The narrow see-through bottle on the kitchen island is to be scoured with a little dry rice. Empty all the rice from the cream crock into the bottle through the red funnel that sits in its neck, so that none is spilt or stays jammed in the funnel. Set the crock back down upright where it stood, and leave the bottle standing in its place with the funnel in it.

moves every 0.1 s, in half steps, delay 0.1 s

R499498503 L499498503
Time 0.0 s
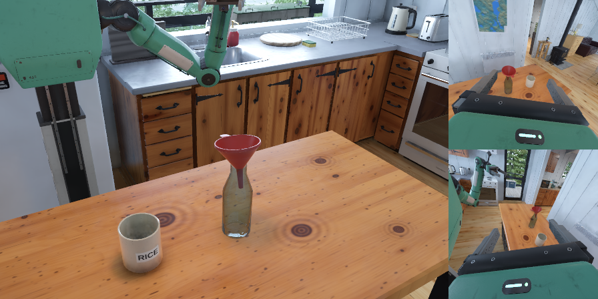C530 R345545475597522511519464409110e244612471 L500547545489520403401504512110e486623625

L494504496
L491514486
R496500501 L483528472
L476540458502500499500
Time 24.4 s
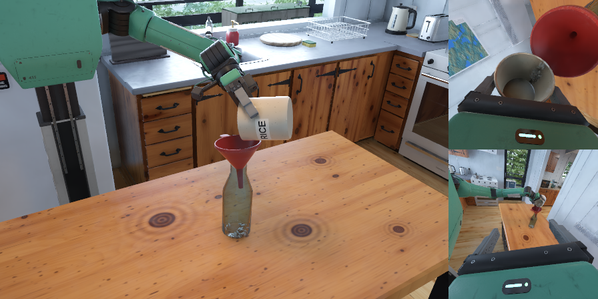C530 R345545475597522511519464409110e244612471 L525594446548549427530569566099e503595575

hold
hold
hold
hold
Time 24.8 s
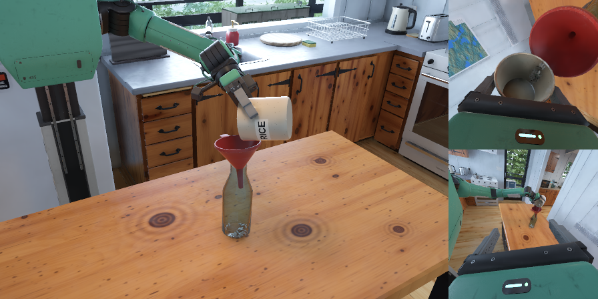C530 R345545475597522511519464409110e244612471 L525595446548549427530569566099e503595575

L505496524517498494500
L509496535526498490500
L497492491490504502500
L482492447454508513500
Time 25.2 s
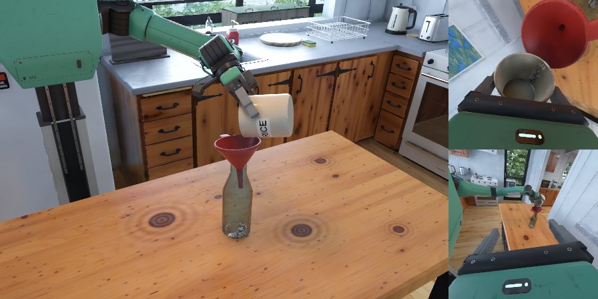C530 R345545475597522511519464409110e244612471 L526594449550554432532561572099e504592575

L493500486486502503500
L510500545534494488500
L502492518509498495500
L484490463463506509500
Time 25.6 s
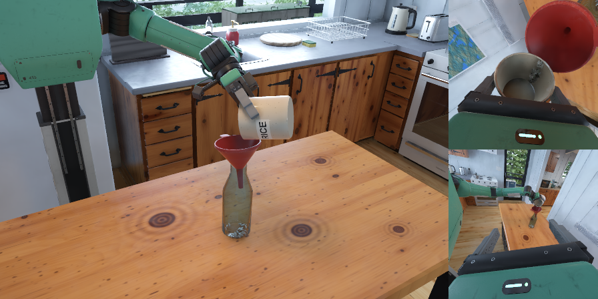C530 R345545474597522511519464408110e244612471 L526595447549551429532565569099e503593575

L494500489489502504500
L512500545534494489500
L502492516509498495500
L482492462463506509500e483540489
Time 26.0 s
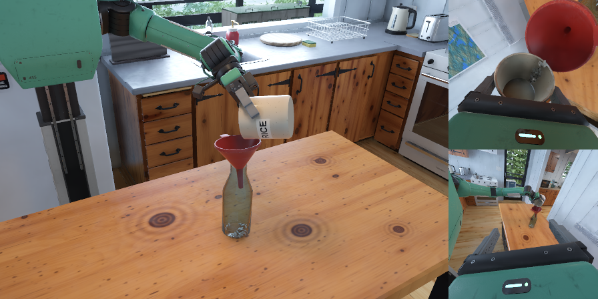C530 R345545475597522511519464409110e244612471 L526594448550553431532563571099e504593576

L492500490490502502500e493518492
L512500545534494489500
L504492516509498497500
L484492461463508509500
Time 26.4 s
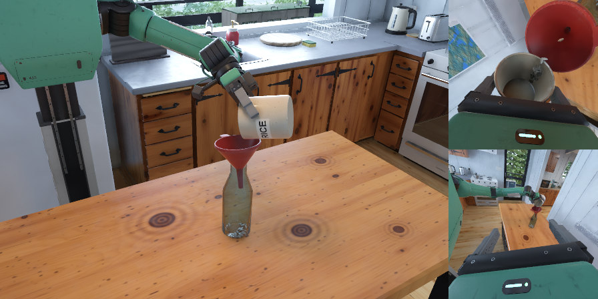C530 R345545475597522511519464409110e244612471 L526594448550552431532563571099e503594575

L491500488490502502500
L510500545534494488500
L502492516509498495500
L484492461463508509500
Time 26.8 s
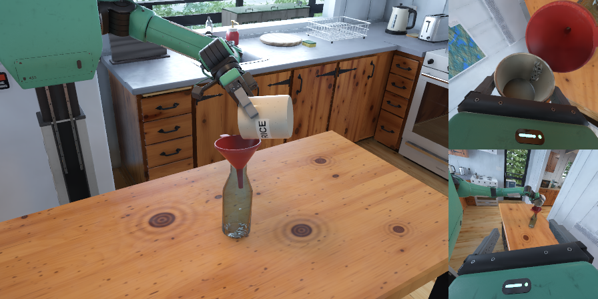C530 R345545475597522511519464409110e244612471 L526594448550552431533563570099e504593575

L494500489491502503500
L512500545534494489500
L504492518509498495500
L484492461463506509500
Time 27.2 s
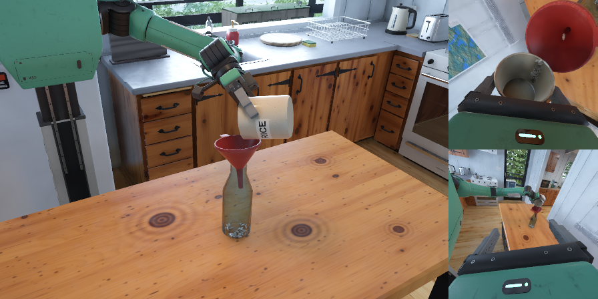C530 R345545475597522511519464409110e244612471 L526594448550552430533563570099e504593576

L494500489490502502500
L510500545534494489500
L502492518509498497500
L484492461463508509500
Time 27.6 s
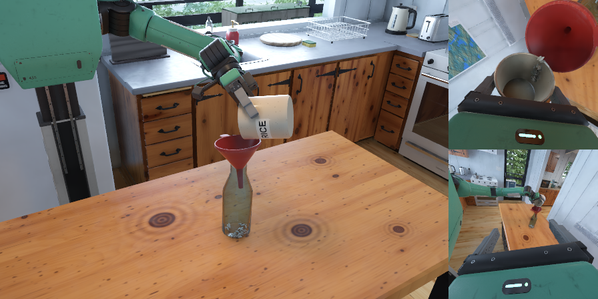C530 R345545475597522511519464409110e244612471 L526594448550552430532563570099e504593576

L494500489490502502500
L510502545536494489500
L502492516509498495500
L484492461463508509500
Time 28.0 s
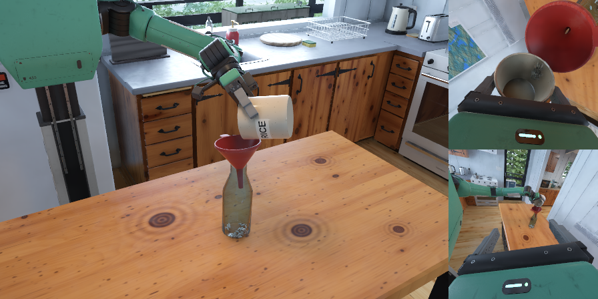C530 R345545475597522511519464409110e244612471 L526594448550552430533563570099e504593576

L494500489490502502500
L512500545534494489500
L502492516509498497500
L484492461465506509500
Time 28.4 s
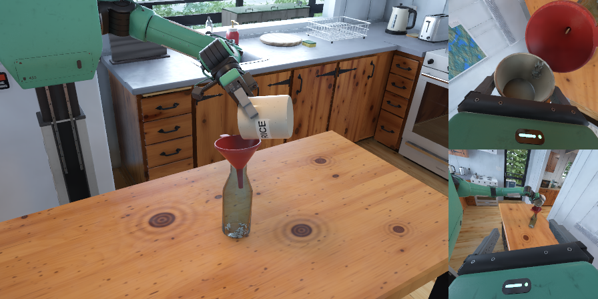C530 R345545475597522511519464409110e244612471 L526594448549552430533563570099e504592576

L492500490490502502500
L512500545534494488500
L504492518509498495500
L484492463463508509500
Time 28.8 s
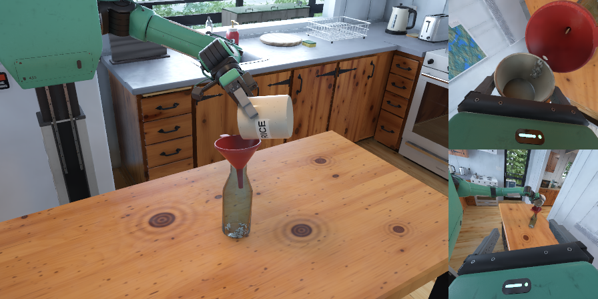C530 R345545475597522511519464409110e244612471 L526594448550551430533563570099e504592576

L492500490489502504500
L512500545534494489500
L502492516509498495500
L482492458461508510500
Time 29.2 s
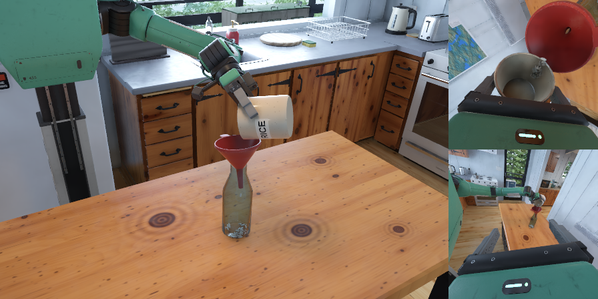C530 R345545475597522511519464409110e244612471 L526594448550551430533563570099e504592576

L486498467473506508500
L503498514511498496500
L507496530521496492500
hold
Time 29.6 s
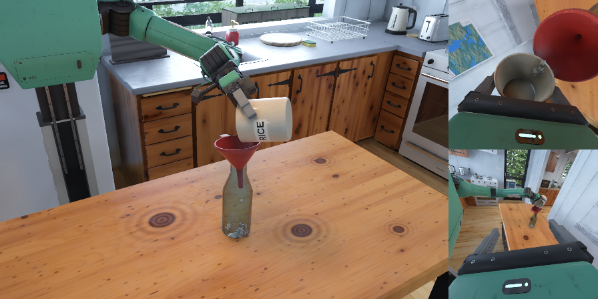C530 R345545475597522511519464409110e244612471 L525594444547546424533570563099e503594576

L498496507
hold
hold
hold
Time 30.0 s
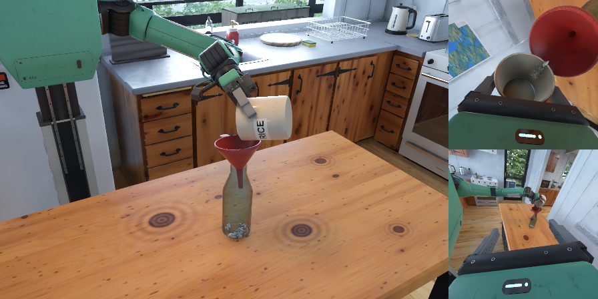C530 R345545475597522511519464409110e244612471 L525594446547547425533569564099e504593576

L499496503
hold
hold
hold
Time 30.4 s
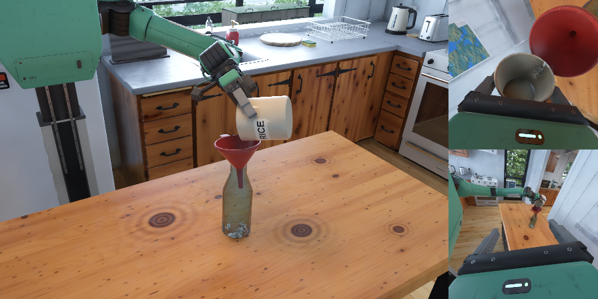C530 R345545475597522511519464409110e244612471 L525594445547547425533569564099e504593576

hold
hold
hold
hold
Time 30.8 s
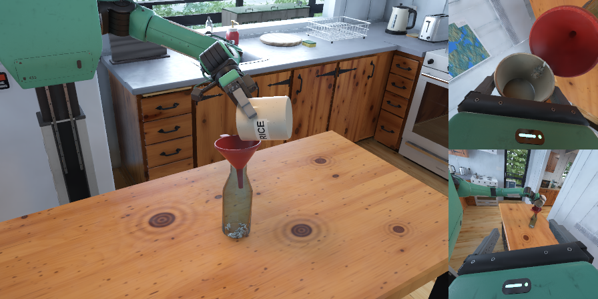C530 R345545475597522511519464409110e244612471 L525594445547547425533569564099e504593576

L500496506501498497500
L507496525517496494500
L509496535525494493500
L497490491489500504500
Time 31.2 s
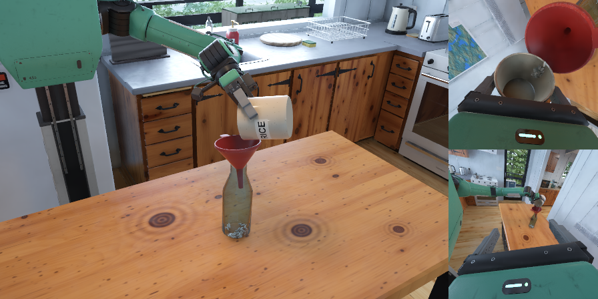C530 R345545475597522511519464409110e244612471 L526594448550551430533563570099e504592576

L482492445454508515500
L493500486486502503500
L510500545534494488500
L502490518509498495500
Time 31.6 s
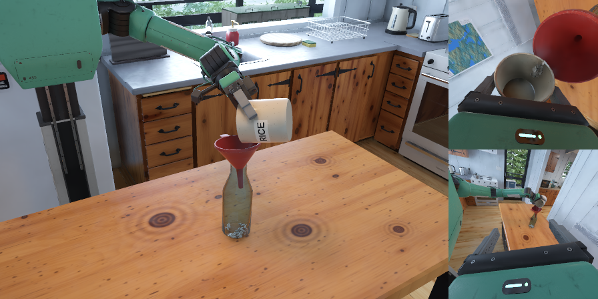C530 R345545475597522511519464409110e244612471 L525595443546545424531572561099e503594576

L484490463463508509500
L491500488491502503500
L512502545534494489500
L502492516509498495500
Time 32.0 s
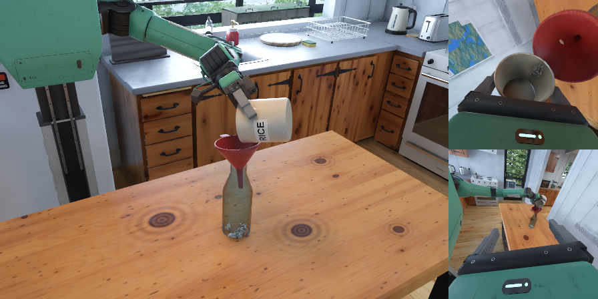C530 R345545475597522511519464409110e244612471 L525594445548547426532569565099e503594576

L484492463463506509500
L492498490491502503500
L512500545536494489500
L504492516509498495500
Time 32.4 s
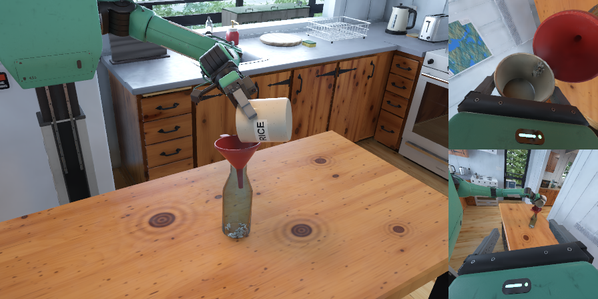C530 R345545475597522511519464409110e244612471 L525594445548548426532569565099e503594576

L484492461463508509500
L492500490490502502500
L513500546534494489500
L504492516509498497500
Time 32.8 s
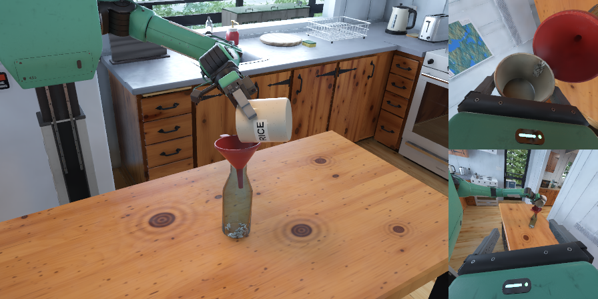C530 R345545475597522511519464409110e244612471 L525594445548547426532569565099e504593576

L484492461463508509500
L491500488490502502500
L513502546534494489500
L504492518509498497500
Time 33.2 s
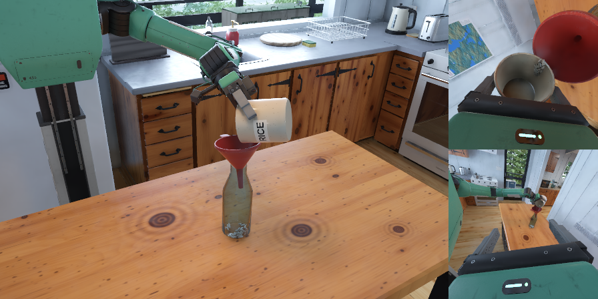C530 R345545475597522511519464409110e244612471 L525594445548547426532569565099e504593576

L484492461465506509500
L491500488490502502500
L510502545534494488500
L504492518509498495500
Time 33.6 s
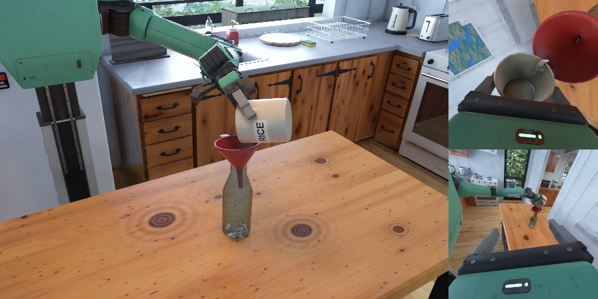C530 R345545475597522511519464409110e244612471 L525594445548547426532569565099e504593576

L484492461463508509500
L491500488489502504500e493518492
L510500545534494489500
L504490518509498495500
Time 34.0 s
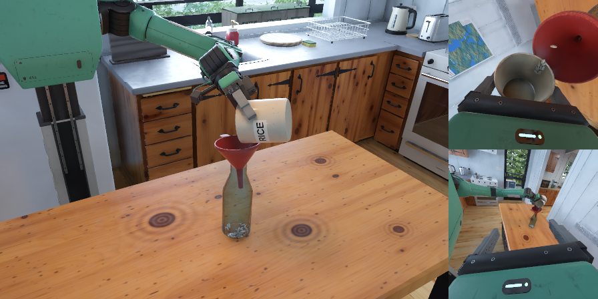C530 R345545475597522511519464409110e244612471 L525594445548547426532569565099e504593576

L486492462465508509500
L492500490491502503500
L510502545534492489500
L502494516509498495500
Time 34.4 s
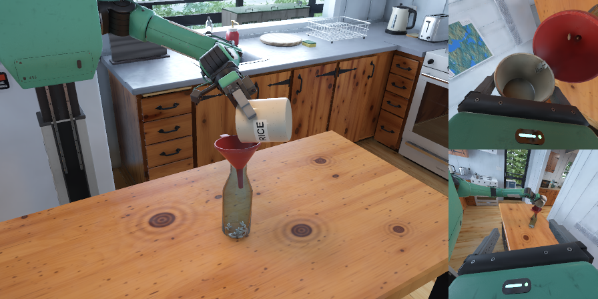C530 R345545475597522511519464409110e244612471 L525594445548547426532569565099e504593576

L484492461465508509500
L494498489490502502500
L512500545534494489500
L504492516509498497500
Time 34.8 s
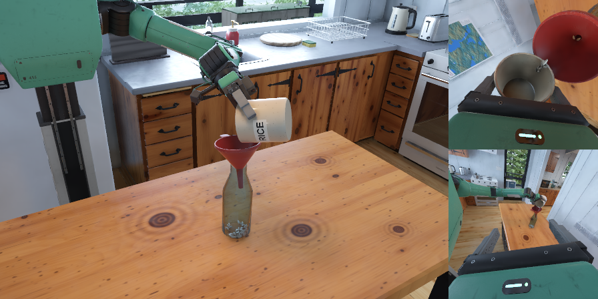C530 R345545475597522511519464409110e244612471 L525594445548547426533569565099e504593576

L484492461465508509500
L492502490490502502500
L510502545534494489500
L504492516509498497500
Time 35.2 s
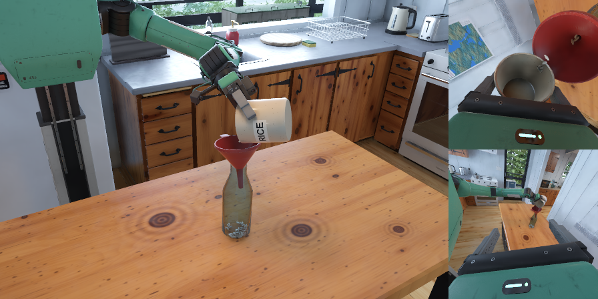C530 R345545475597522511519464409110e244612471 L525594445548547426533569565099e504593576

L484492461463508509500
L492500490490502502500
L512500545534492488500
L504492516509498495500
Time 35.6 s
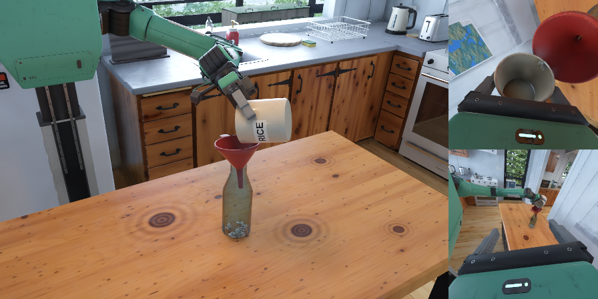C530 R345545475597522511519464409110e244612471 L525594445548547426533569565099e504593576

L484494461463508509500
L492500490490502502500
L510500545536494487500
L502492516509498495500
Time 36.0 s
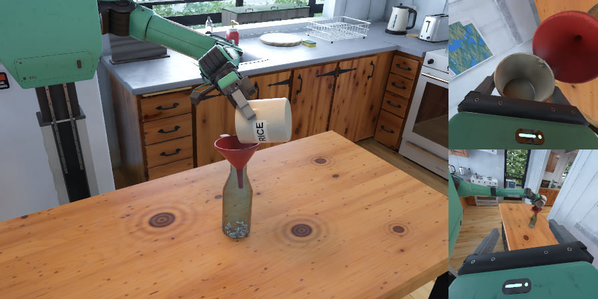C530 R345545475597522511519464409110e244612471 L525594445549546426534569565099e504593576

L484492461464508511500
L494500489490502502500
L513500546534494488500
L502492518509498495500
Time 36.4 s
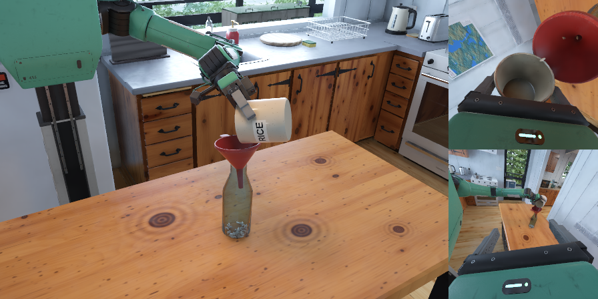C530 R345545475597522511519464409110e244612471 L525594445549546426534568564099e504592576

L484492461465508509500
L491500488490502502500
L510502545534494488500
L502492518509498495500
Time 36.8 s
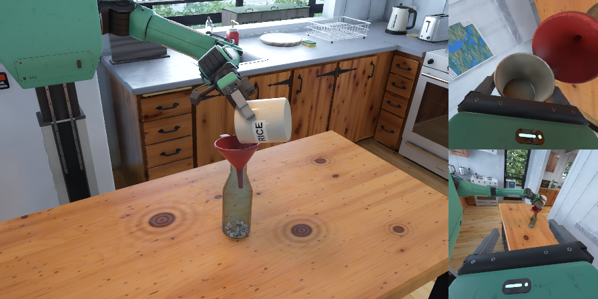C530 R345545475597522511519464409110e244612471 L525594445549545425535568564099e504592576

L484492461463508509500
L493498488490502502500
L512502545534494488500
L502492518509498495500
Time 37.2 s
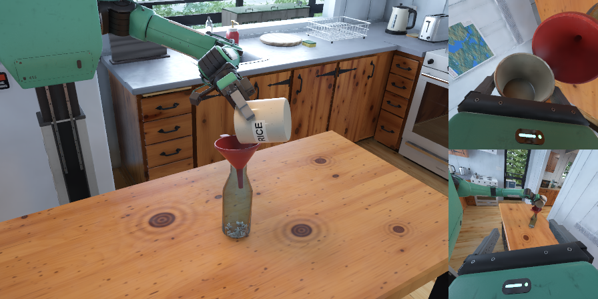C530 R345545475597522511519464409110e244612471 L525594445549545425535568564099e504592577

L482492464465508509500
L492498490490504502500
L512500545533494486500
L504492516509498495500
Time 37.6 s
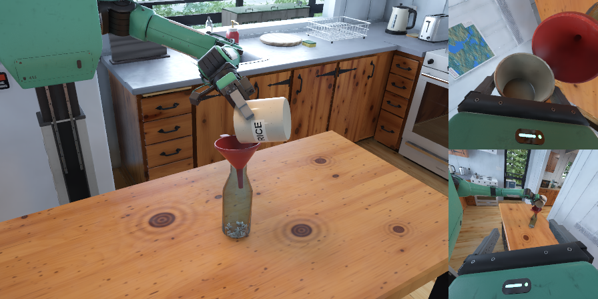C530 R345545475597522511519464409110e244612471 L524595444547542422536571560099e504592577

L484492461463508509500
L492500490490502502500
L512502545533492486500
L502492516509498495500
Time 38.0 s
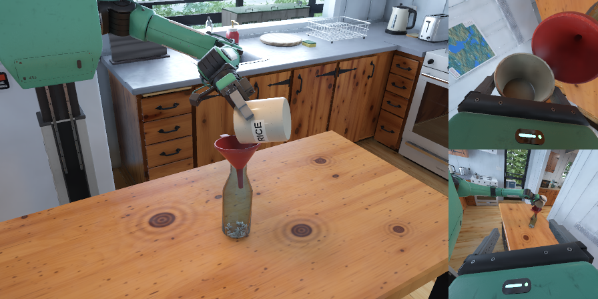C530 R345545475597522511519464409110e244612471 L524594445549544425537568563099e504592577

L482492462465510509500
L494500489490504502500
L512502545533492486500
L502492518509498495500
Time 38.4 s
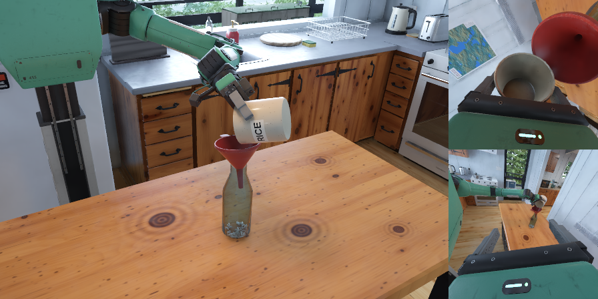C530 R345545475597522511519464409110e244612471 L524595445549543424538568563099e504592577

L481490460461510510500
L486496469473506508500
L503500514509498497500
L506496528519496493500
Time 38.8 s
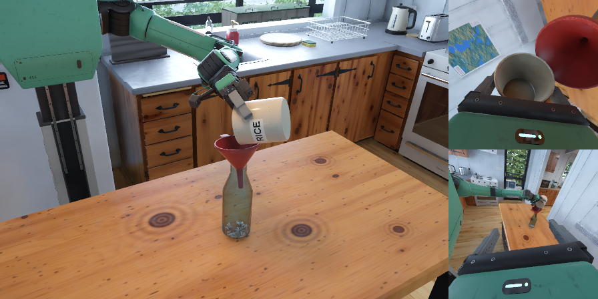C530 R345545475597522511519464409110e244612471 L523594443547538420538573557099e504593577

L502496516509498497500
hold
hold
L503494503499496503500
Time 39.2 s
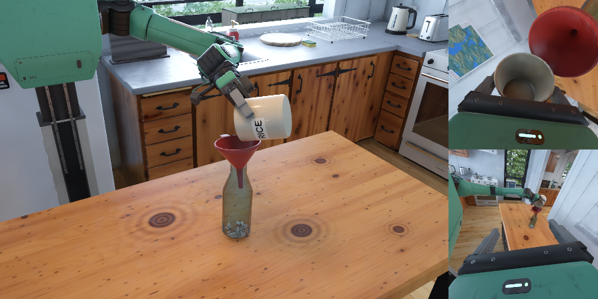C530 R345545475597522511519464409110e244612471 L524594445549543424538568563099e505590578

L511492507498494507500
L512490510497488516500
L511492513498484522500
L509492514499480526500
